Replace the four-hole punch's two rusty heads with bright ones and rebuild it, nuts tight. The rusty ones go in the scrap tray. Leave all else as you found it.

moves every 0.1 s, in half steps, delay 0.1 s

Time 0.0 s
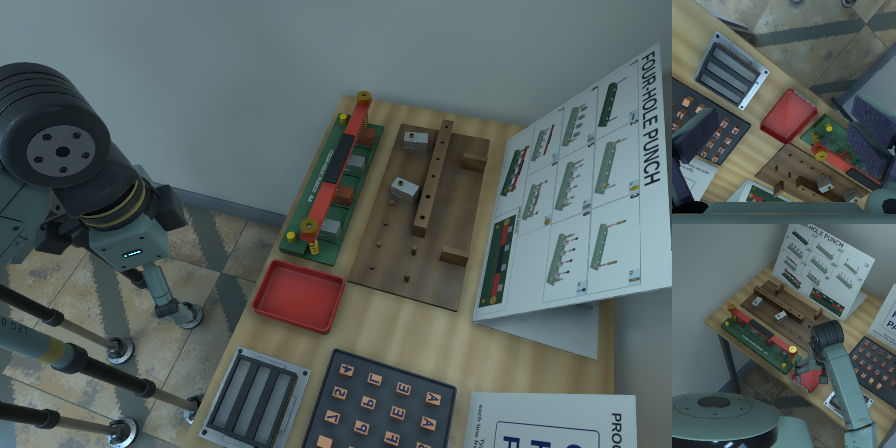C559 R444614303500600500469500595120e378591255

hold
B501502497
B503507490
B506513481
B509521471
B512527462
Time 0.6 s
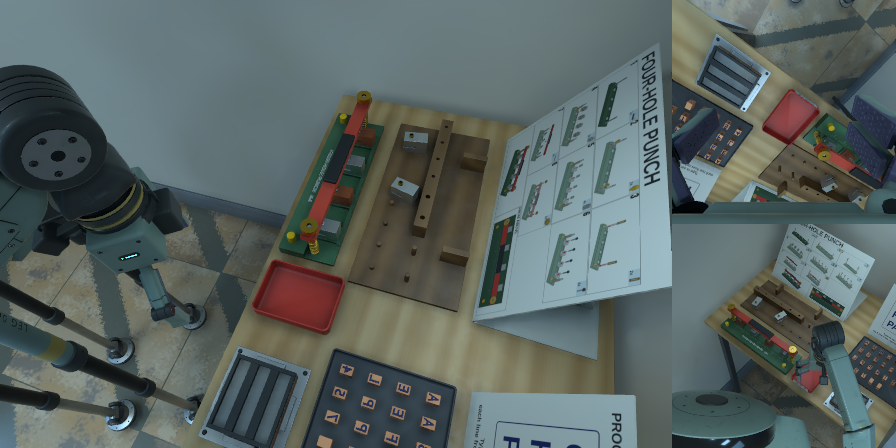C559 R443614302500600500472500596120e376591257

B515531454
B517535449
B518538445
B519540441
B520541440
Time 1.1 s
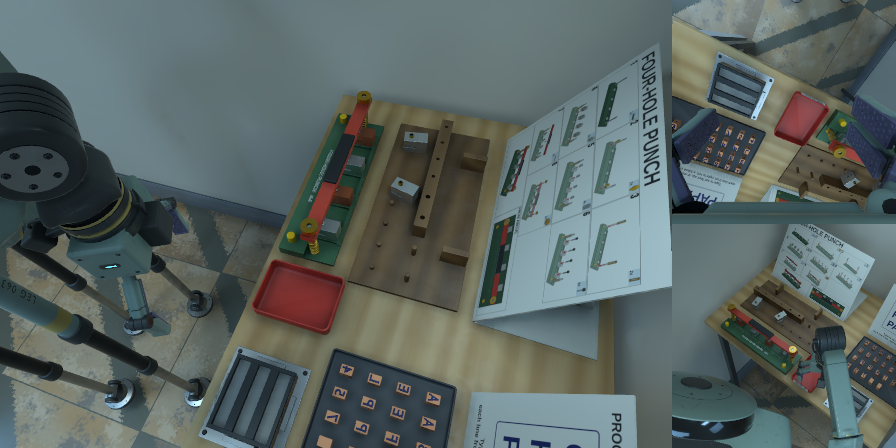C559 R441614300500600500490500599120e367592266

B520540441
B518538444
B516535449
B514531455
B512526462
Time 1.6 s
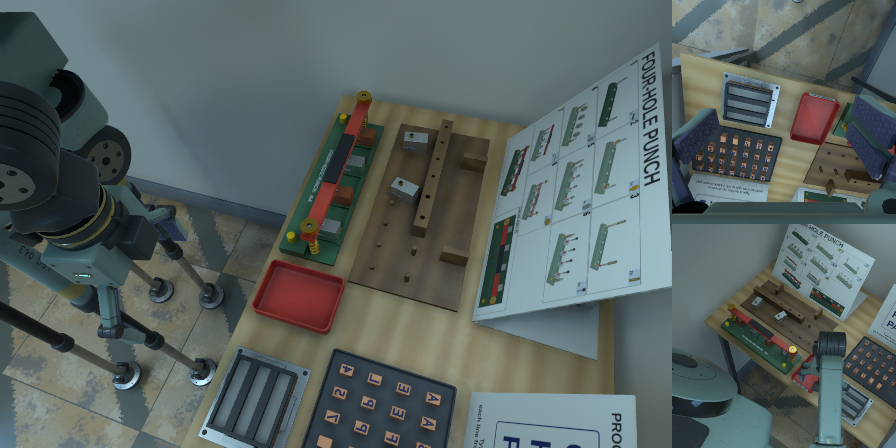C559 R438614298500600500511500599120e358592281

B510521470
B507514479
B503507489
hold
hold
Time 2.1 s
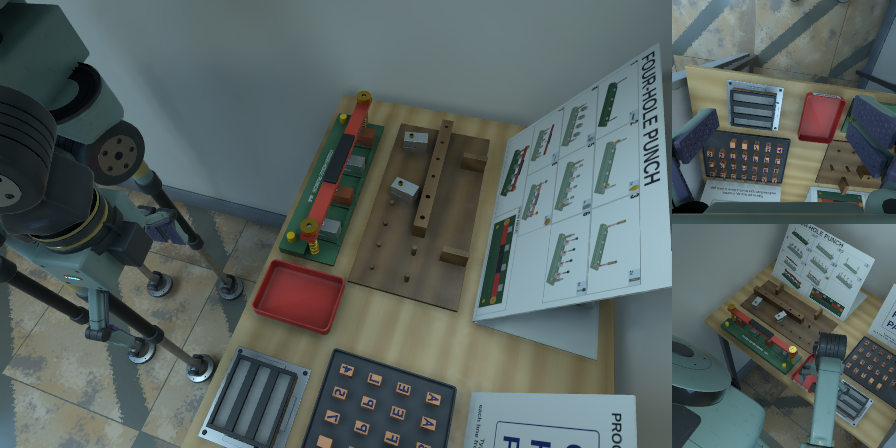C559 R436614297500600500519500598120e355591288

hold
hold
R511504509500532500460
R520510517500564500460
R527514524500584500460e505460515
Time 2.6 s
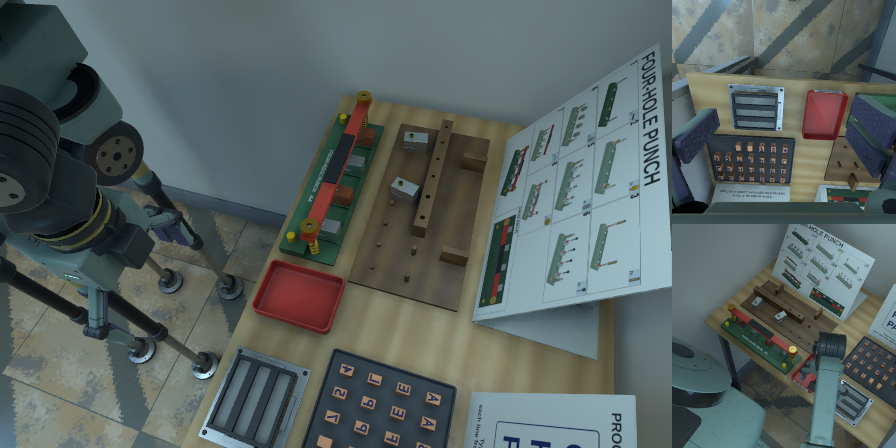C559 R438614298500600500533500594117e355590288

R530516528500594500460e514474504
R530516528500596500460e525494490
R530516528501598498460e530502486
R532514528501598498460e529498488
R531514526500596500464e533498485
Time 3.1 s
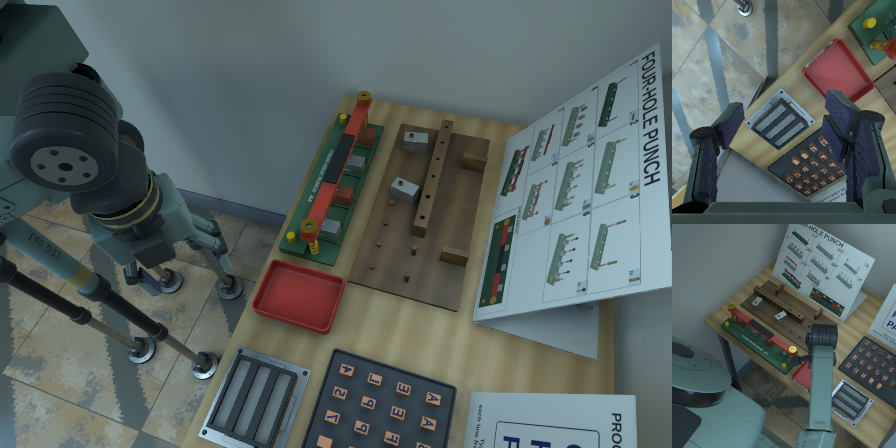C559 R446619306500600500596500528070e362584288

R530516528500596500500e536502485
R532516528501598498500e537506483
R531514526499598497500e537504486
R530514528500598500500e536500488
R530516528500598500500e539496491
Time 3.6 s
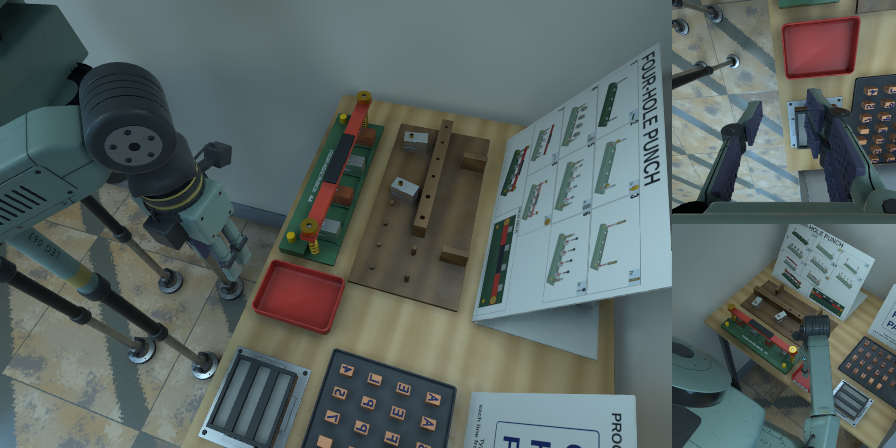C559 R454623314500600500582500443044e372584285

R531516526500596500500e540500490
R531514526501598498500e540502490
R531516529501598498500e544510487
R530516528498598499500e544506490
R531516526500596500500e541500495
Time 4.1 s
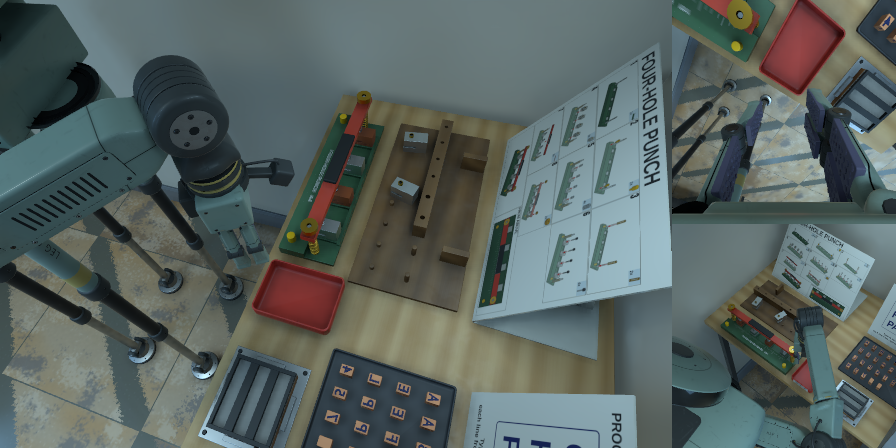C559 R462627321500600500506500400044e384584282

R531514526501596498500e541502495
R531514526501598498500e544506495
R531514526500596500500e540494500
R530516528500598500500e542496501
R530514528498598499500e543502499
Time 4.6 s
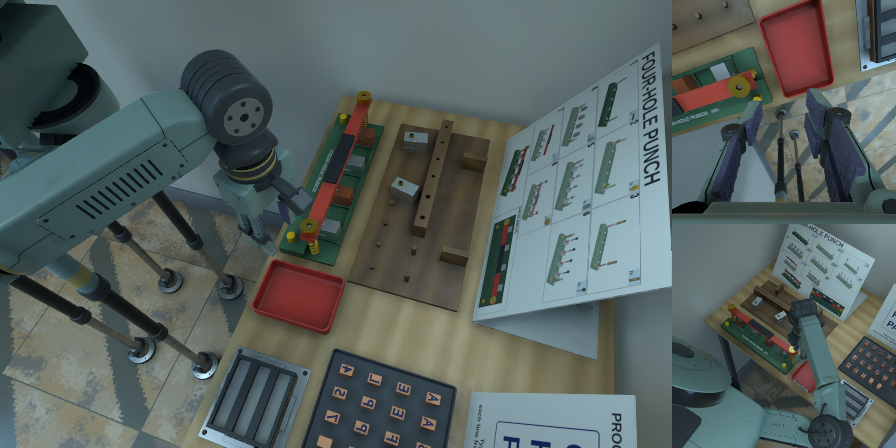C559 R470631329499600500427499432044e395583282

R530516528499598497500e545506500
R532514528501598498500e545506500
R529514525500592500500e546514498
R524512522500578500500e537506502
R520510517500562500500e522490507
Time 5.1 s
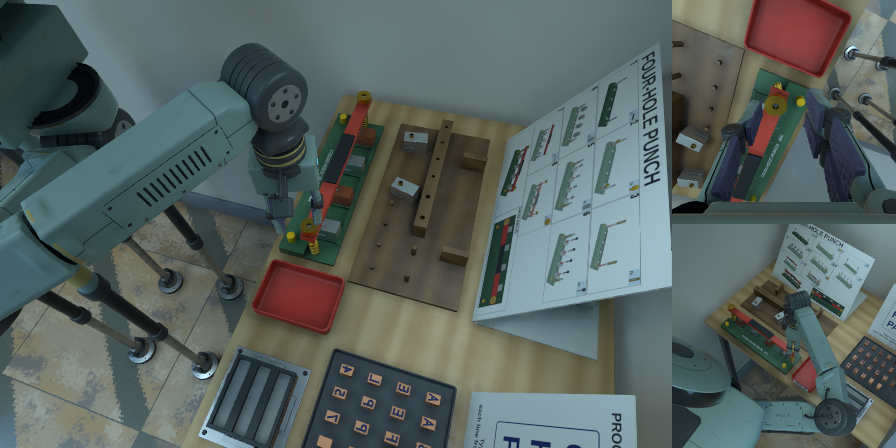C559 R477635335499600500400499503044e405585282

R511504509500536500500
hold
hold
hold
R500522504501510498500
